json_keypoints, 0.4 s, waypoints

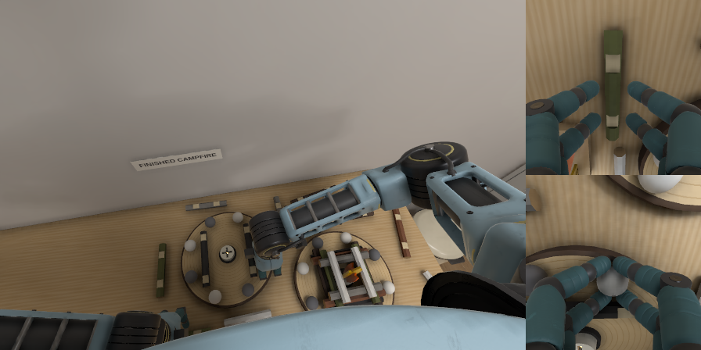R 276 -54 797, 0 0 -100, -100 1 0, 1, tips 19 -10 129, 19 7 129, -19 10 129, -19 -10 130. L 151 180 804, 0 0 -100, 100 -4 0, 26, tips 18 21 131, 19 -21 131, -19 -21 131, -19 21 131. Base. Camera 122 -13 1463, 54 -11 -84, -19 -98 0
{"right": {"points": [275.3, -54.4, 917.1, 286.1, -53.9, 797.1, 265.1, -53.8, 797.1], "thumb": [19.1, -9.8, 129.3], "index": [18.6, 7.4, 129.3], "middle": [-18.6, 10.2, 129.2], "ring": [-18.6, -9.6, 129.8]}, "left": {"points": [151.0, 179.7, 924.4, 173.5, 178.8, 804.3, 127.9, 180.6, 804.4], "thumb": [18.2, 20.8, 131.2], "index": [18.6, -20.9, 131.2], "middle": [-18.6, -20.5, 131.1], "ring": [-18.6, 20.9, 131.0]}, "base": [0.0, 0.0, 0.000]}

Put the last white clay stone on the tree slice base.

{"right": {"points": [276.4, -58.0, 931.6, 300.5, -57.5, 811.6, 253.0, -57.3, 811.5], "thumb": [18.1, -21.8, 131.3], "index": [18.6, 21.4, 131.4], "middle": [-18.6, 21.8, 131.2], "ring": [-18.6, -21.6, 130.8]}, "left": {"points": [150.9, 179.6, 924.4, 173.3, 178.9, 804.4, 128.1, 180.6, 804.5], "thumb": [18.2, 20.6, 131.2], "index": [18.6, -21.5, 130.8], "middle": [-18.6, -20.7, 130.6], "ring": [-18.6, 21.4, 131.0]}, "base": [-0.2, -0.1, 0.000]}
